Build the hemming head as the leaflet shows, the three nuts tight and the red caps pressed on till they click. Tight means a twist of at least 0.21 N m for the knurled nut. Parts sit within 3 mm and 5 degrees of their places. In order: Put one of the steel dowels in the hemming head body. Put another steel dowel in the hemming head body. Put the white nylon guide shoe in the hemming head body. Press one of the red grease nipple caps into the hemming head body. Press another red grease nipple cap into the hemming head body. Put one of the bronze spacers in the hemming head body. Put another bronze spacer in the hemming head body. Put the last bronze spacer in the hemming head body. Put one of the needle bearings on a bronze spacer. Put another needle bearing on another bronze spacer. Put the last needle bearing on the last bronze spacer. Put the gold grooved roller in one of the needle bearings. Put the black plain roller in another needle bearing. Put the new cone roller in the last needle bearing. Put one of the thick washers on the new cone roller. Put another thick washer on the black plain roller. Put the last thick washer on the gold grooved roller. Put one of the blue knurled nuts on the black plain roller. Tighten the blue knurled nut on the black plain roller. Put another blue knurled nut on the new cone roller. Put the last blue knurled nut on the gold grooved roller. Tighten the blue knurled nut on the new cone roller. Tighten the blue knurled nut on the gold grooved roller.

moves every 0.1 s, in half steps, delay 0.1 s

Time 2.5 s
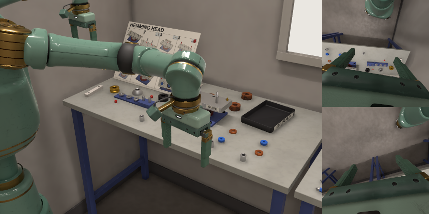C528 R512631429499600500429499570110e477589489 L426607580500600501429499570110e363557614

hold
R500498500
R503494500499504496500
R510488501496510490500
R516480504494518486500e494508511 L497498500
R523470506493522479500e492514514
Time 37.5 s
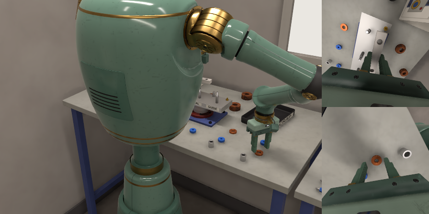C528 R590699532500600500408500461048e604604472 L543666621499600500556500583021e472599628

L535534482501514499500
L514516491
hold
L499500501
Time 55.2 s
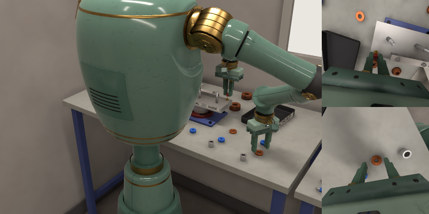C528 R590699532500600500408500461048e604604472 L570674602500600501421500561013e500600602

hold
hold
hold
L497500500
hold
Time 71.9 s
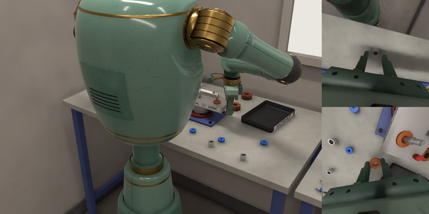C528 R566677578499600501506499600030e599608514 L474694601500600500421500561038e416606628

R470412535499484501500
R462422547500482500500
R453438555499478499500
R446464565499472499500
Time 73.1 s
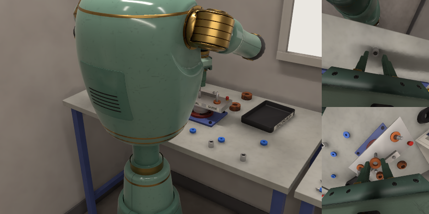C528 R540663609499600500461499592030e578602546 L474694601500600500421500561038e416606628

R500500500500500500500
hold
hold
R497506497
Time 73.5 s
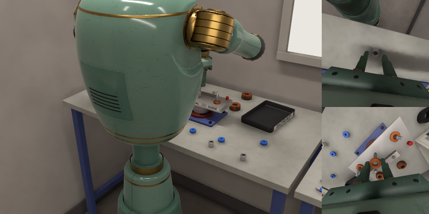C528 R540664609500600500461499592030e578602546 L474694601500600500421500561038e416606628

R494514497
R496526499
R499534499
R499530499
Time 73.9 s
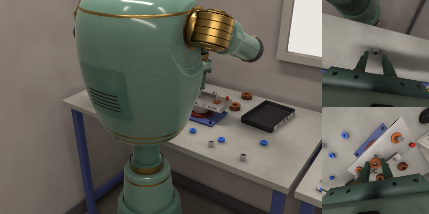C528 R539669609499600500461500592030e576605546 L474694601500600500421500561038e416606628

R500520500
R501510499
hold
hold
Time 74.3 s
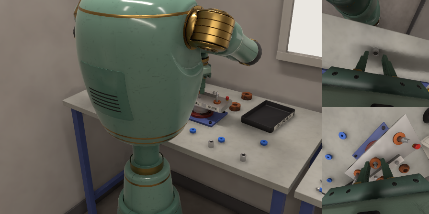C528 R539672609499600500461499592030e575606546 L474694601500600500421500561038e416606628

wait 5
R501524499
R501544499
R501538499
R501518499500500500515
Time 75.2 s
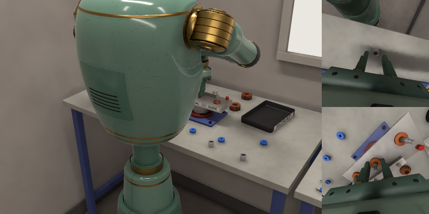C528 R539678609499600500461499592030e573609545 L474694601500600500421500561038e416606628

R500506497500500500512
hold
hold
R500494500
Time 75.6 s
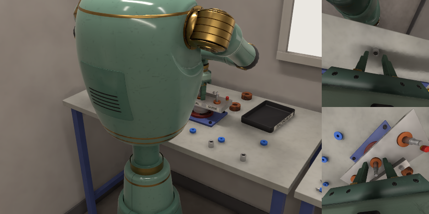C528 R539679608499600500461499592042e573610545 L474694601500600500421500561038e416606628

R499468499
R499438493500498500500
R503420475500494500500
R504422453500488500500
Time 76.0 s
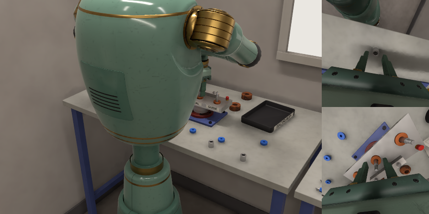C528 R539670607499600501460499592042e578605544 L474694601500600500421500561038e416606628

R505458426499482501500
R508504407497478500496
R510536400497478500500
R508552401497478500500
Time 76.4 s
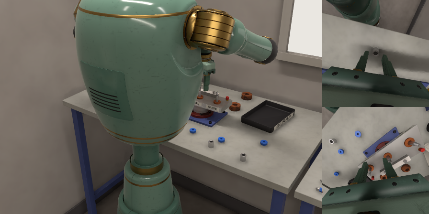C528 R541663594499600501450499587038e587603537 L474694601500600500421500561038e416606628

R507558402497476500500
R507558402497476500500e520540421
R507556402500478500500e517536418
R508556404500478500500e515528419
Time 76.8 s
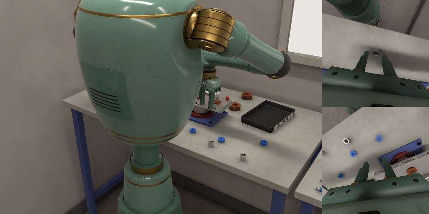C528 R543677570499600500434499575038e595613516 L474694601500600500421500561038e416606628

R508556404500478500500
R507556408499480499500
R507552425499482499500
R504544445499486501500
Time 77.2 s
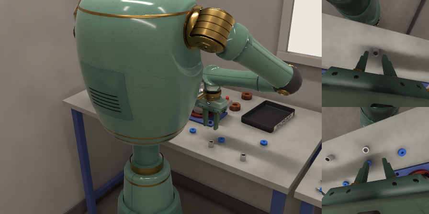C528 R545689550500600500423499564038e597617500 L474694601500600500421500561038e416606628

R503526472
R501508490
hold
hold
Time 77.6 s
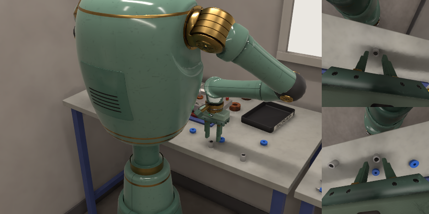C528 R546694545499600500420499561038e597618497 L474694601500600500421500561038e416606628

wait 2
R496522499
R492540500
R493532499
R497514500501500499500
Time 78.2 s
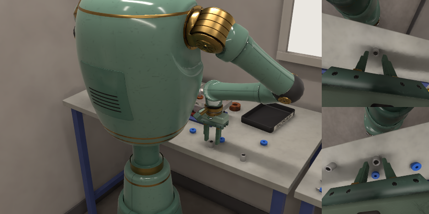C528 R545699545499600500421499561038e595620497 L474694601500600500421500561038e416606628

hold
hold
hold
R501500499500500500462
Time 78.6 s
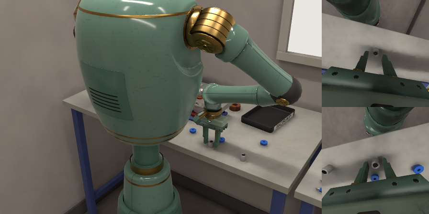C528 R545700545500600500421499561038e595621497 L474694601500600500421500561038e416606628

hold
hold
hold
R497488508
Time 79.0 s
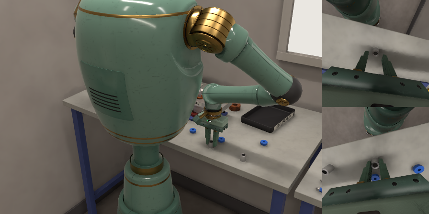C528 R545700545500600500421499561020e595621497 L474694601500600500421500561038e416606628

R497466523
R497450545
R496446566
R495444579
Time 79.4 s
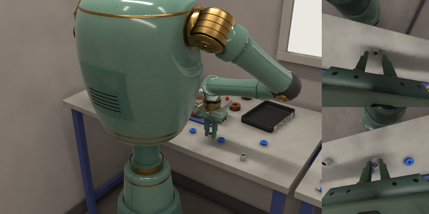C528 R544691554500600501420499561020e595618504 L474694601500600500421500561038e416606628

R495444582
R495444582
R495444582
R495444582
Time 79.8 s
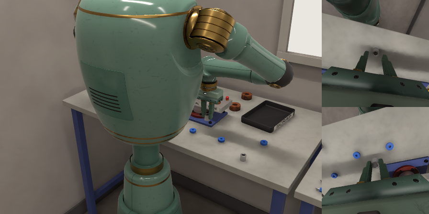C528 R543679572499600500420499561020e593613520 L474694601500600500421500561038e416606628

R496444581
R495444582
R495444582
R495444582
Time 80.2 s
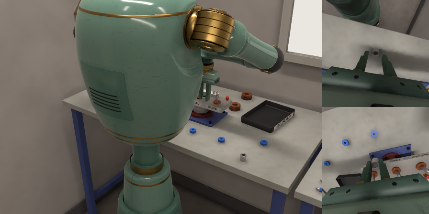C528 R541667590499600500420500560020e588606534 L474694601500600500421500561038e416606628

R495448585
R496466578
R496494564
R499510541503500500500
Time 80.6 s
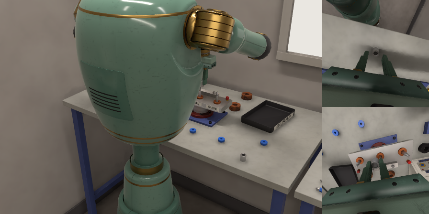C528 R540660606499600499420500560020e580600546 L474694601500600500421500561038e416606628

R500508517
hold
hold
hold
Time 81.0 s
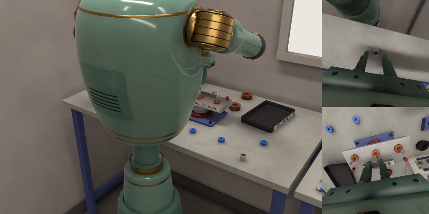C528 R540661609499600500420499560020e578601546 L474694601500600500421500561038e416606628

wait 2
R499508499
R496516499
R497526500
R499534499
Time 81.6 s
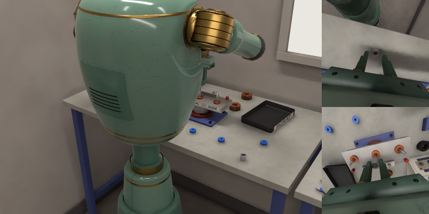C528 R539664609499600500420499560020e577603546 L474694601500600500421500561038e416606628

R499530499
R500520500
R500510500
hold
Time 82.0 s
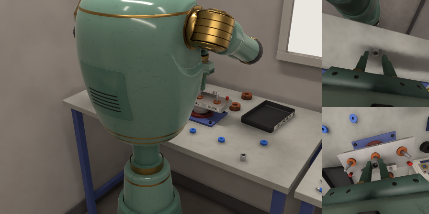C528 R539669609499600500420499560020e576606546 L474694601500600500421500561038e416606628

hold
hold
R501516499 L499520499
R501530499 L497538497
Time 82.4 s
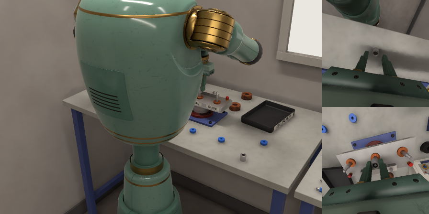C528 R539671609499600500420499561020e575606545 L474696601500600500421500561038e416607627

R501526499 L499532499
R501514499 L500514500
R501506499
hold
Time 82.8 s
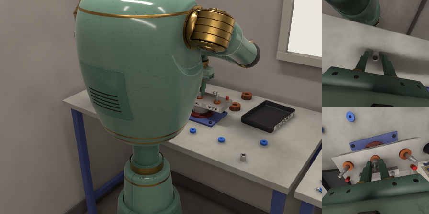C528 R539675609499600501420499561020e574608545 L474700601500600500421500561038e417609626

hold
R501500499499500499515 L501500499500500500462
R501500499499500499512
R499500499500500500500
hold
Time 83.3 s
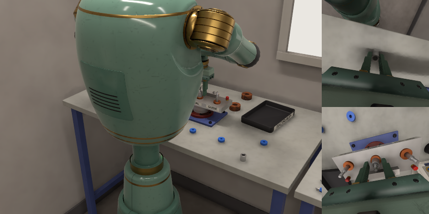C528 R539675609500600500420500561032e574608545 L474700601500600500421500561021e417609626

R500494500500500500505 L501494501
R500468500 L511476506
R500440494 L528454511
R510434467 L550440518
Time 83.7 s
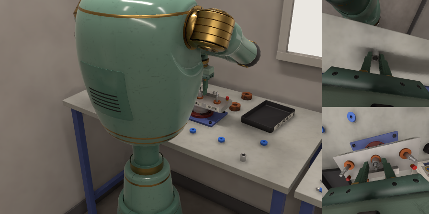C528 R539670609500600500420500560037e576605546 L476697602500600500421500561021e418607628

R521448439 L565436525
R529482416 L572434527e555472527
R534516404 L574434528
R535532399 L572434530
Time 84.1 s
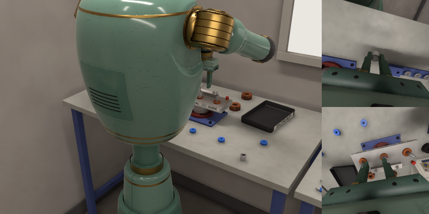C528 R544663595500600501420499560037e590603534 L490683608500600500421500561021e428602633

R532538400 L572434530
R532540400 L572434530
R534540398 L572436530501500501500
R534538401499500501500 L574440531
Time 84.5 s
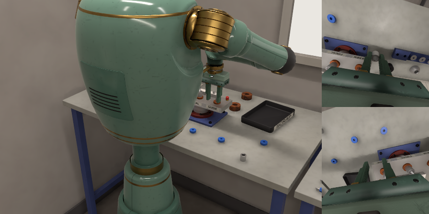C528 R552671574500600501420499560037e599607515 L506668615500600500421500561021e441595637

R534538401 L572448530
R534538401 L565474525
R532538402 L552500521
R532538402 L528508511
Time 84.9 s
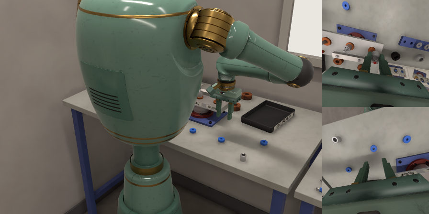C528 R560679553499600501420499561037e604608493 L520660621499600500421499561021e453592636

R532538402
R532538402 L499502499
R532538405
R528538421
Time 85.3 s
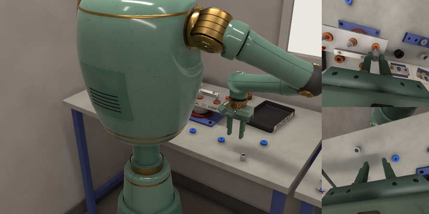C528 R567687534499600500420499561037e605605477 L523661622499600501421499561021e454592636

R521534442
R511520469
hold
R499500499
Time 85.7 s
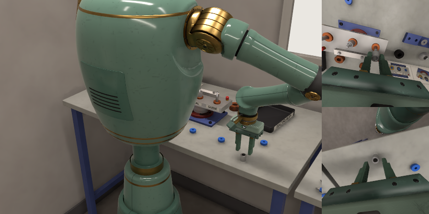C528 R572694521499600500421499561037e604602467 L523661622499600501421499561021e454592636

hold
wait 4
R499500501
hold
hold
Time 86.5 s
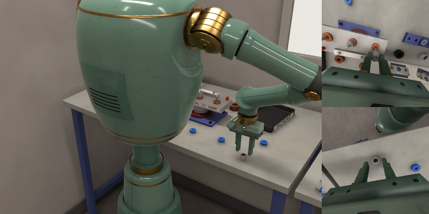C528 R572694522499600500421499561037e604602467 L523661622499600501421499561021e454592636

hold
L499506501
L499516501
L500526500
L500532500
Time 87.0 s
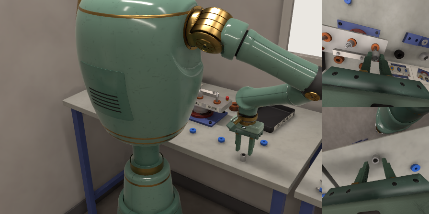C528 R572694522499600500421499561037e604602467 L523664623499600501421499561021e454594635

L499530499
L499520499
L499510499
hold
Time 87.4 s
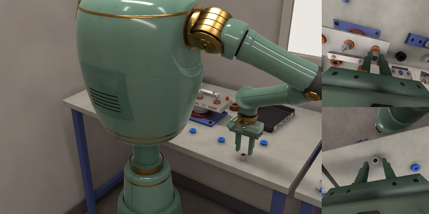C528 R572694522499600500421499561037e604602467 L523669622499600501421499561021e454597634

hold
hold
R499520499 L500516500
R497538500 L500532500
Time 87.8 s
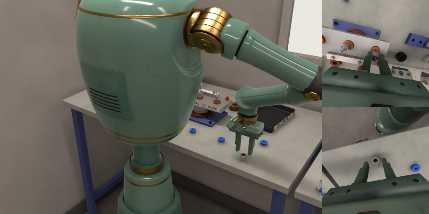C528 R572696522499600500421499561037e603603467 L523671622499600501421499561021e454598634

R499532499 L500526500
R500514500 L500514500
L500504500
hold
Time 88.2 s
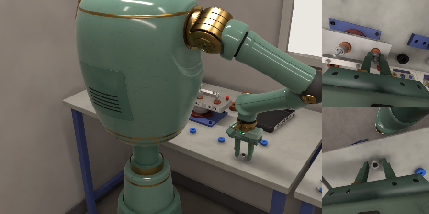C528 R572700522499600500421499561037e603605468 L523675623499600501421499561021e454600633

hold
R500500500500500500463 L500502500500500500515
L500502500500500500511
hold
hold
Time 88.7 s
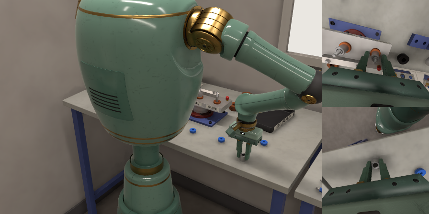C528 R571700522499600500421499561020e602605468 L523675623499600501421499561032e454600633

R500496503 L499494499500500500536
R496476518 L499470499
R492454542 L497444503
R486446568 L483430511500498500500
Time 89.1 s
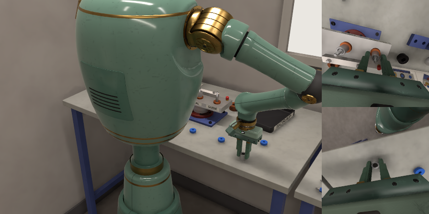C528 R571697524499600500421499561020e603605471 L523671622500600501421499561032e454597635

R482446586 L465436524500496500500
R482446595 L442464541499496501500
R483446596 L424496554499494501500
R482446595 L417518558500492500500
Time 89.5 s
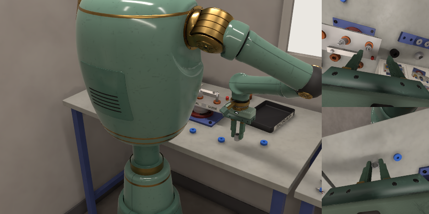C528 R568686540499600500420499561020e604607482 L515661627500600501420499559068e446591638

R482444595 L417528558500492500500
R482444595 L418530557500494500500
R483446593 L418530557500494500500
R483446593 L418532557500492500500
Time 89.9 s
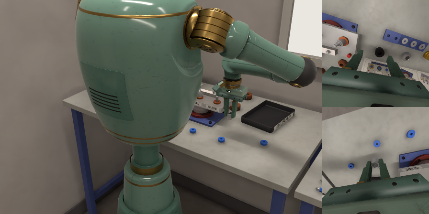C528 R563673563499600500420499561020e603605506 L495667641500600500416500555068e424591636

R482446595 L418532557500492500500
R480448596 L418532557501494501500
R483454593 L418530557501494501500
R486478582 L418530557500492500500
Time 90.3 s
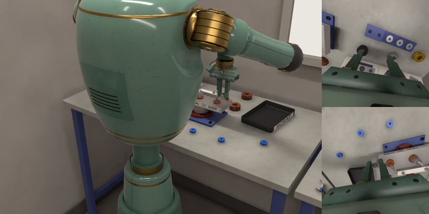C528 R559663582499600500420500560020e600601521 L479673652500600500414500551068e415591633

R487502564 L420530555500492500500
R493508535 L420530555501494501500
L420530555501494501500
L420530555501492499500
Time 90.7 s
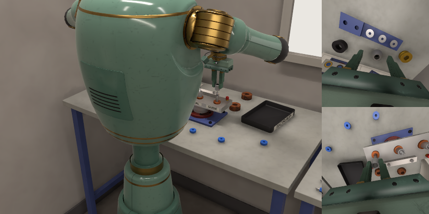C528 R556661596499600500420500560020e593600532 L459681666499600500411499546068e406592630

L420530555501492499500
L418532557501492501500
L422532553501494501500
L439534541500496500500
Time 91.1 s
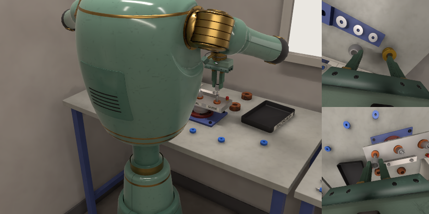C528 R556661595499600500420499560020e593600532 L441688677499600500408499540068e405594628

L460536528501496499500
L480524514
L494508503501500501500
hold
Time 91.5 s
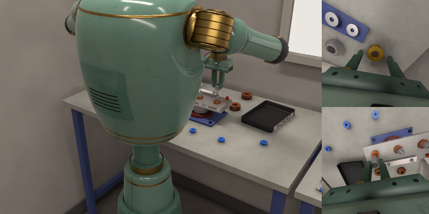C528 R556661595499600500420499560020e593600532 L433694683500600500408500538068e408598628

hold
hold
hold
R500506500
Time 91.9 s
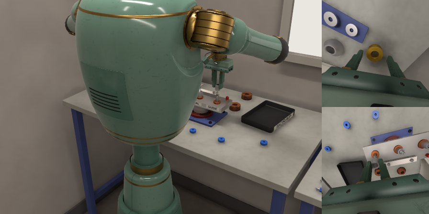C528 R556661595499600500420499560020e593600532 L433694683499600500408499539068e408598628

R500516500
R500528500
R500534500
R500530497
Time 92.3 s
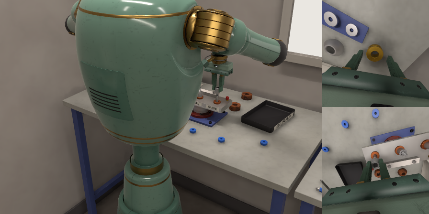C528 R556667596499600500420499560020e591603532 L433694683499600500408499539068e408598628

R501520499
hold
hold
hold
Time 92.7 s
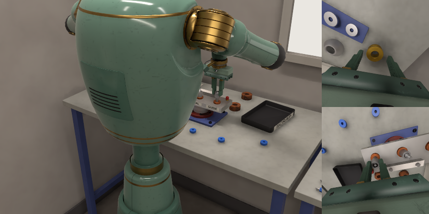C528 R556670595499600500420499560020e591605532 L433694683499600500408499539068e408598628

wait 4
L501514501
R500502497 L503528503
R501516499 L503534503
R501530499 L500532500
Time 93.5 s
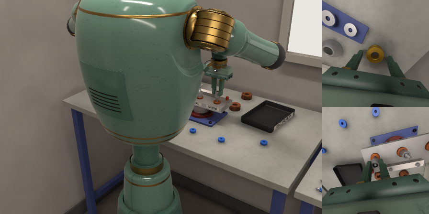C528 R556670595499600500420499560020e591606531 L434698683500600500408500539068e412602628

R501526499 L499524499
R500514500 L500512500
hold
R501502499
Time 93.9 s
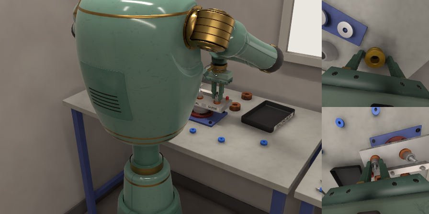C528 R556675595499600500420499560020e589608531 L434702683500600500408500539068e414604628

R500500497500500500515 L500498500500500500460
R500500497500500500511 L500498500500500500460
R500500500 L501498499500500500460
R500500500 L501498499500500500490
